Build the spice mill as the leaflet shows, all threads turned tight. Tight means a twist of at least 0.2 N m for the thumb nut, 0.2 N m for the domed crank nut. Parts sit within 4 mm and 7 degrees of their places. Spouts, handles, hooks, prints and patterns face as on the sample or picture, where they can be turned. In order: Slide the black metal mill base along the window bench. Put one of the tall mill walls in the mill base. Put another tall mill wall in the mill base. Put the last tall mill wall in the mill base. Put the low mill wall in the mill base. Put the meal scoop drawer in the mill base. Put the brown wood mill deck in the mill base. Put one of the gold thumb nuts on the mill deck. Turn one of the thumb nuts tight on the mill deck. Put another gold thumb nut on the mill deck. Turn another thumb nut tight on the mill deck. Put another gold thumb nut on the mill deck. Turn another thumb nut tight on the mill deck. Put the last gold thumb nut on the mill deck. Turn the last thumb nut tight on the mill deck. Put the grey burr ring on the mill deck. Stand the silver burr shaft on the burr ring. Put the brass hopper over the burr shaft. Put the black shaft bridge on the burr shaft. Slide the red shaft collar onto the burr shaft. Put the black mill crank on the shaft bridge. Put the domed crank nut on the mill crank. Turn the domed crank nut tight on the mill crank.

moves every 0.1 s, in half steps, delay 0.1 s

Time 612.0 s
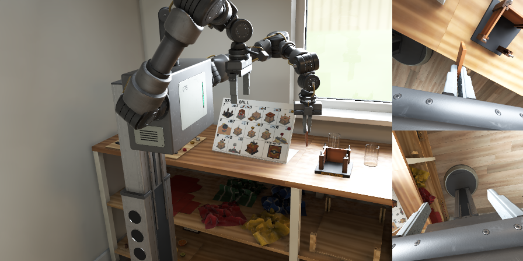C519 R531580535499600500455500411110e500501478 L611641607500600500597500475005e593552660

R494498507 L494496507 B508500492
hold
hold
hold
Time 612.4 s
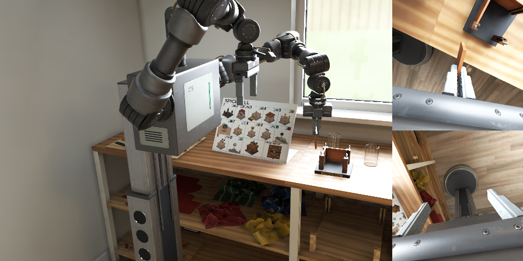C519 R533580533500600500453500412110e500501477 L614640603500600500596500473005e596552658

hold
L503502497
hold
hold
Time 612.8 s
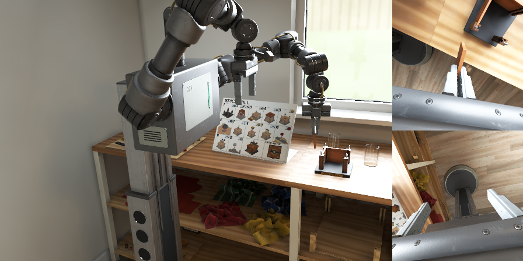C519 R533580532500600500453500412110e500501477 L614640603500600500596500473005e596552658

hold
L523504507500504500500
L554512514500508500500
L586520521500512500500
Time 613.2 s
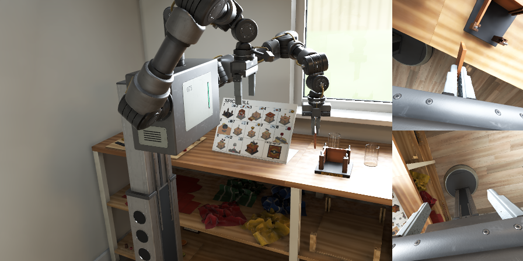C519 R532580533500600500453500412110e500501477 L617641604500600500596500472005e597553657

L602524528500514500500
L610524537501516498500
L610524543501518498500
L606524544501518498500e517512455
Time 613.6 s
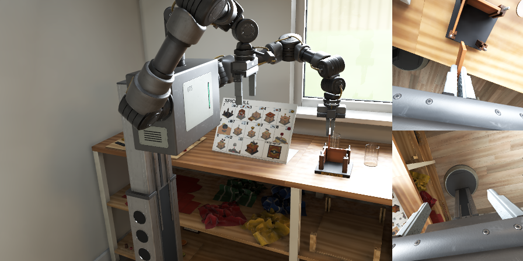C519 R533580533500600500453500412110e500501477 L636645610500600500593500463005e599556652

L596522541501514498500
L575522535501510496500
L551524523501508498500e512532474
L525516514e508528486
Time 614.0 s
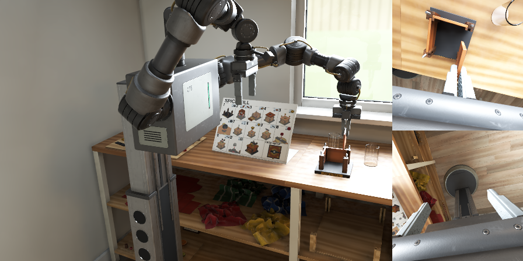C519 R533580533500600500453500412110e500501477 L654650617500600500589500454005e602560644

hold
hold
L498500499
hold
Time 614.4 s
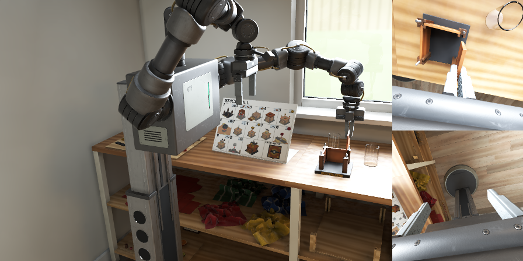C519 R533580533500600500453500412110e500501477 L656651618500600500588500453005e603562643

hold
hold
L501500498
hold
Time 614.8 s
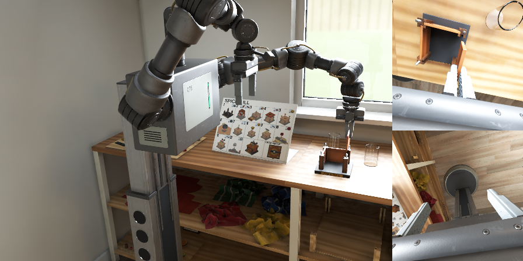C519 R533580533500600500453500412110e500501477 L656652618500600500588500453005e603562643

hold
hold
L500502506
L502506515
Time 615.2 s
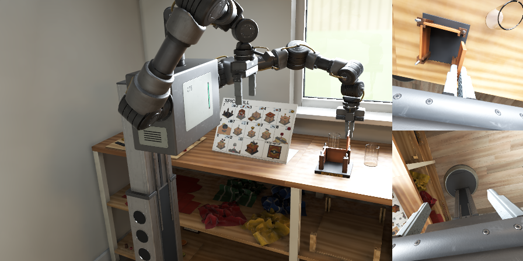C519 R533580533500600500453500412110e500501477 L656652618500600500588500453005e603562643

L504510516
L503514511
L501522504
L499528502
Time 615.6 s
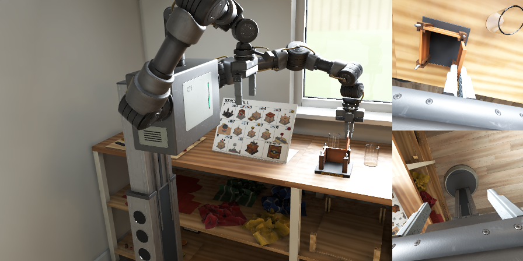C519 R533580533500600500453500412110e500501477 L657655620500600500588500453005e603564644

L500528500
L500522500
hold
L500504500
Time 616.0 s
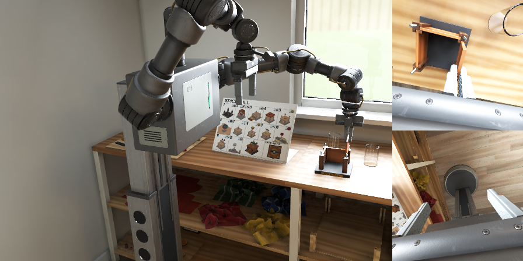C519 R533580533500600500453500412110e500501477 L657659620500600500588500453005e603567643

hold
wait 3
L499502498
L499504498
L498506499
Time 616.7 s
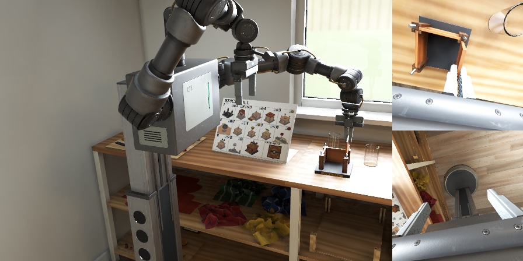C519 R533580533500600500453500412110e500501477 L656660620500600500588500453005e603567643

L500506500
L500508500
L500506500
L500504500
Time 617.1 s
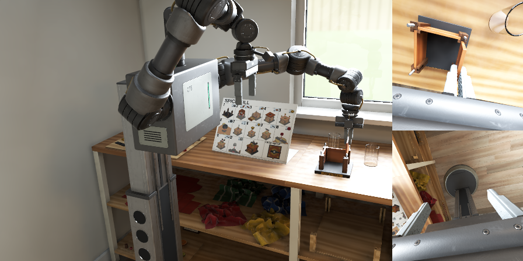C519 R533580533500600500453500412110e500501477 L657661620500600500588500453005e604568643

hold
hold
hold
L498516499
L500534500e504530499
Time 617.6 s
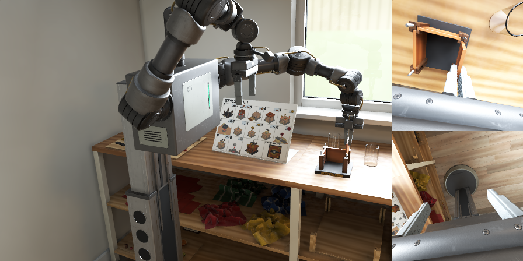C519 R533580533500600500453500412110e500501477 L657661620500600500588500453005e604569643

L500546500e503544497
L500546500
L500546500
L500544500
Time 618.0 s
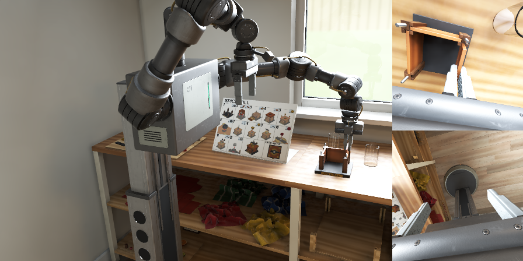C519 R533580533500600500453500412110e500501477 L657670620500600500588500453005e604576642

L498538499
L498528499
L500516500
L500506500
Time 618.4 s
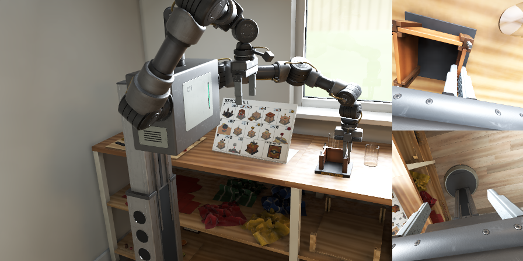C519 R533580533500600500453500412110e500501477 L656677620500600500588500453005e604581640

hold
hold
L500500500500500500519
hold
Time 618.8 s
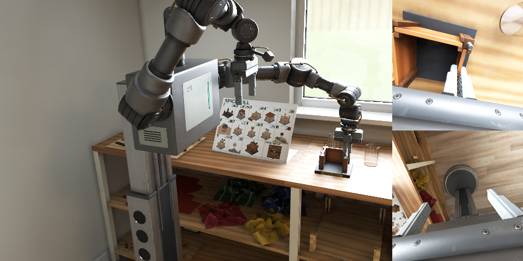C519 R533580533500600500453500412110e500501477 L657677620500600500588500453005e604581640

hold
hold
hold
hold
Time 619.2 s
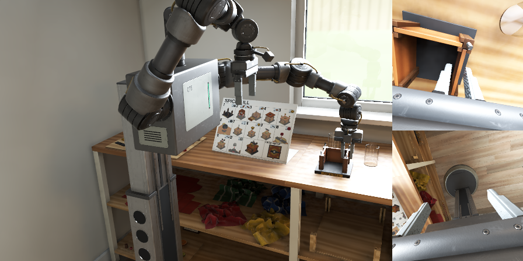C519 R533580533500600500453500412110e500501477 L657678620500600500588500453024e604581640

hold
hold
L500468500
L498436506
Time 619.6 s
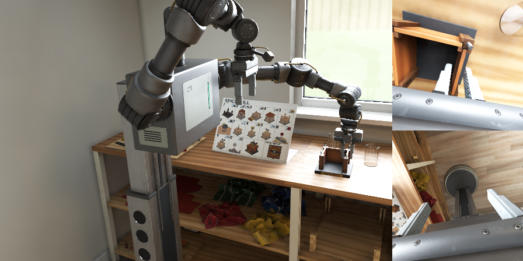C519 R533580533500600500453500412110e500501477 L657676620500600500588500453024e604580641

L499418533500494500500
L494428569500490500500
L490454605500484500500
L485482629500480500500
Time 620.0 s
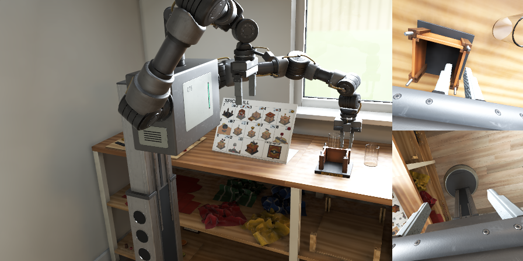C519 R533580532500600500453500412110e500501477 L656663629501600500590499457024e601572652

L480502640499478502500
L474506638499478502500e464500579
L467504632500480500500e458498577
L464504621502482501500
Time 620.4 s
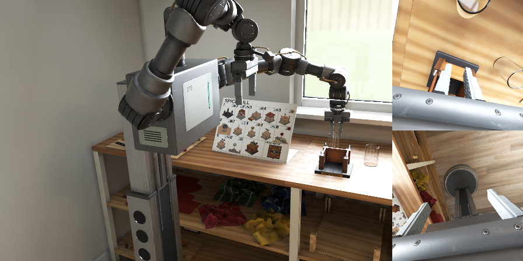C519 R533580533500600500453500412110e500501477 L652663656500600500596500471024e595571668

L467502599502484501500
L475504572500488500500
L486502540
hold
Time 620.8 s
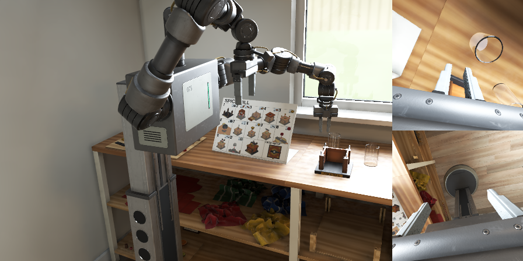C519 R533580533500600500453500412110e500501477 L647664673500600500598500480024e589572677

hold
hold
hold
hold
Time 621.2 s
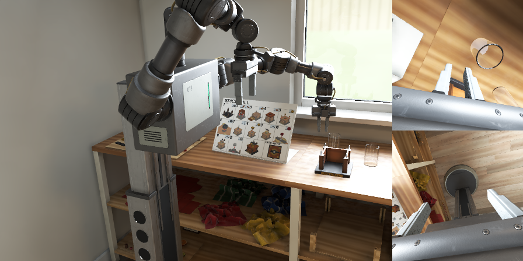C519 R533580533500600500453500412110e500501477 L647664674500600500598500480024e589572677

hold
B499500504
B497500512
B494500522
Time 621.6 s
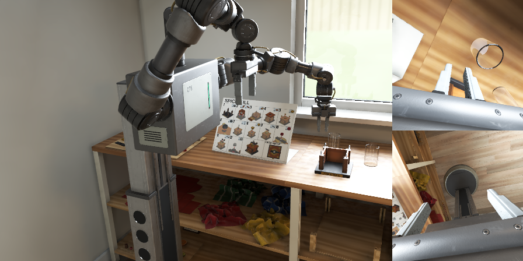C519 R533580533500600500453500411110e501501478 L646664675500600500598500481024e587572679

L494500505 B492500531
B490500540
L496500505500498500500 B488499548
R499500502 B485499555
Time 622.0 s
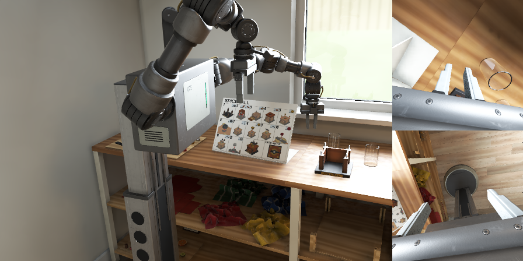C519 R533580542500600500462500407110e508501484 L631664694500600500600500491024e571572694

B484499560
B482499566
L496498501 B481499572
B480499577
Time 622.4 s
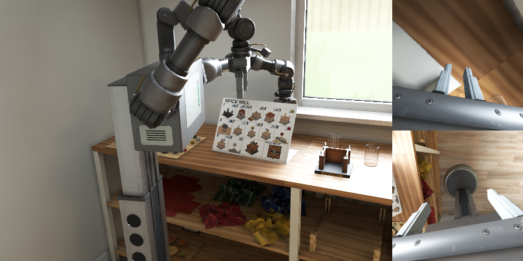C519 R532580558500600500480500402110e517501497 L600664726500600500600500510024e539572715

R498498501 B479498580
L498498501 B479498581
B478498582
R499500498 B478498583
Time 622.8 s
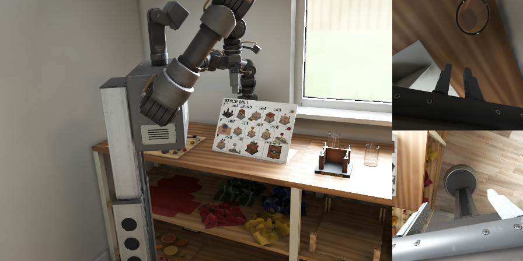C519 R525580578500600500504500400110e526501515 L551664757500600500594500533024e494572732

B478498583
B479498580
B479498578
B480498575
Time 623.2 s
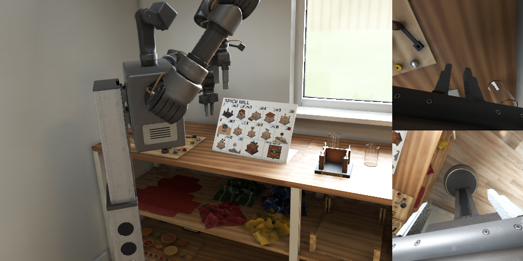C519 R513580596500600500528500404110e530501535 L494664776500600500583500555024e446572737

B481498571
L501498498 B483499563
B484499558
R503500497 L505498497 B487499552
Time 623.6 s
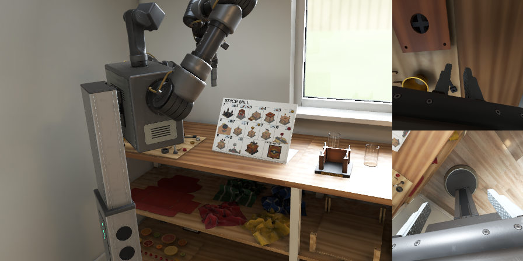C519 R500580608500600500547500412110e529501551 L445664781500600500570500571024e407572733

B488499546
L504500499 B490499538
L502500501 B493499528
B495499520
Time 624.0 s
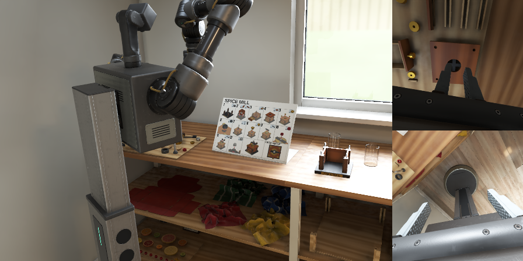C519 R491580614500600500558500419110e527501561 L415664778500600500561500580024e386572727

L506500500 B497499512
R505500497
hold
hold
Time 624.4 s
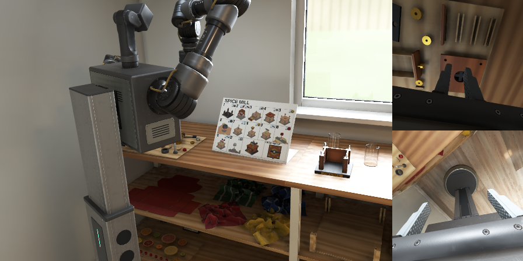C519 R490580615500600500561500420110e527501562 L408664777500600500558500581024e382572726

L500498500
hold
R498500499
hold
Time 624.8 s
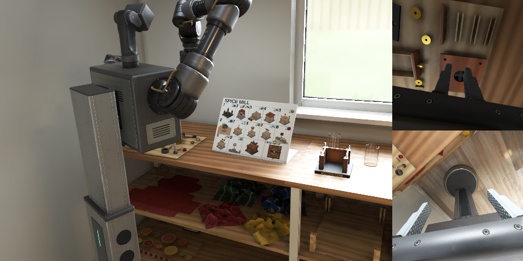C519 R490580615500600500561500420110e527501562 L408664777500600500558500581024e382572726

hold
L475510499500496500500 B500500500
L444524498501492498500
L414538496501488498500
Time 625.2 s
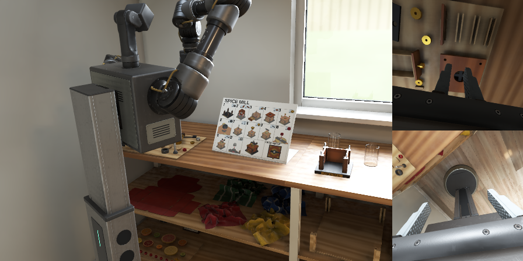C519 R490580615500600500561500420110e527501562 L406665777500600500557500582024e379573726

L404542493500488500500
L417536492500488500500
L440526493500490500500
L470512495
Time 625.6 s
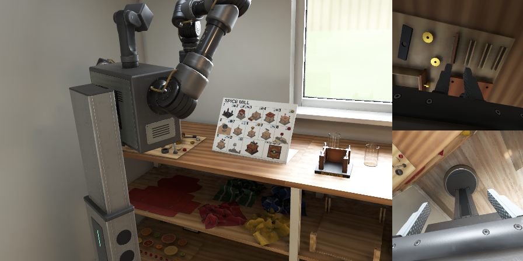C519 R489580615500600500561500420110e527501562 L389672776501600500550500586024e370577723

hold
hold
hold
hold
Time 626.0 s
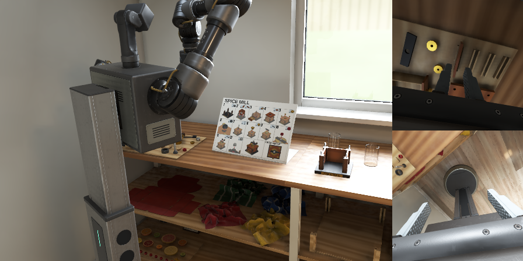C519 R490580615500600500561500420110e527501562 L387673776500600500549500587024e369577723

hold
L505522497
L509544496500502500500
L509558496
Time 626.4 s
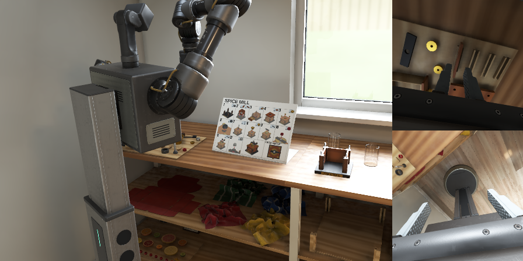C519 R490580615500600500561500420110e527501562 L387676776500600500549500587024e370579723

L506556500
L502546501
L501534498
L501518498
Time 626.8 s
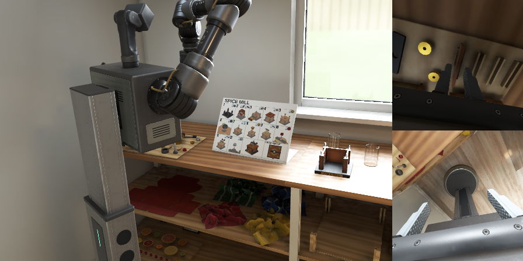C519 R490580615500600500561500420110e527501562 L388686776500600500550500587024e374584724

hold
L502500501
hold
hold
L500500500500500500476
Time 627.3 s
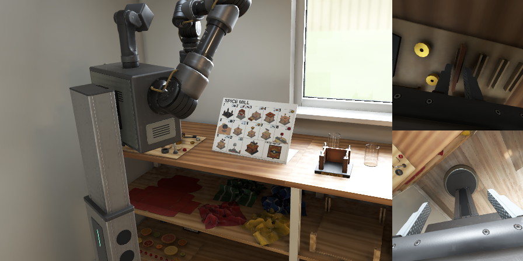C519 R490580615500600500561500420110e527501562 L388688776501600500550500587024e374585724

hold
hold
hold
hold
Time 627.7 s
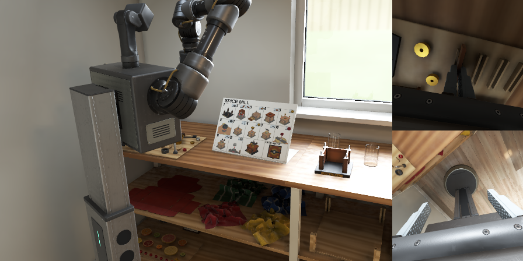C519 R490580615500600500561500420110e527501562 L388688776501600500550500587005e374585724

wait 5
L500498500
hold
hold
L500498500
hold
hold
L500470500
L504440499500498500500
L529414502500488500500
